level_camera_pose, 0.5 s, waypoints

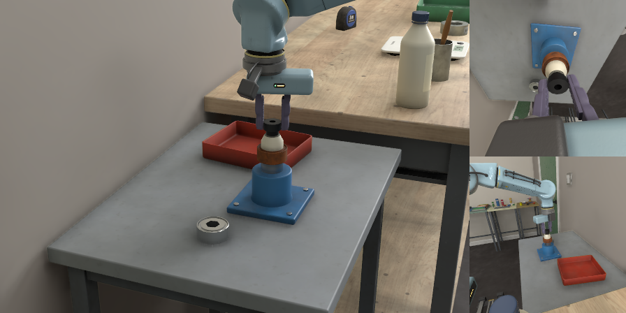R 43 403 1051, -1 100 1, 100 1 -9, 28. Camera 555, 0 41 91, 100 1 0
R511601513499600501600501491028

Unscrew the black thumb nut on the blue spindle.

R512601509501600501552499586023
